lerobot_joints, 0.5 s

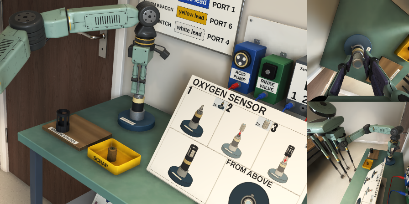R joints -38 107 87 72 75 98 27, 826 0 137, 0 0 -100, -89 -45 0, 32. Torso joints 619. Base. Camera -187 -857 688, 72 56 -41, 65 -75 11
{"j1.pos": -37.7, "j2.pos": 106.7, "j3.pos": 86.6, "j4.pos": 72.4, "j5.pos": 74.9, "j6.pos": 98.3, "j7.pos": 26.7, "grip.pos": 27, "t1.pos": 619.4, "forward.pos": 0.0, "left.pos": 0.0, "turn_left.pos": 0.0}

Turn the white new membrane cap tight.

{"j1.pos": -37.8, "j2.pos": 109.8, "j3.pos": 90.8, "j4.pos": 72.4, "j5.pos": 70.7, "j6.pos": 95.1, "j7.pos": -32.4, "grip.pos": 27, "t1.pos": 619.4, "forward.pos": 0.0, "left.pos": 0.0, "turn_left.pos": 0.0}
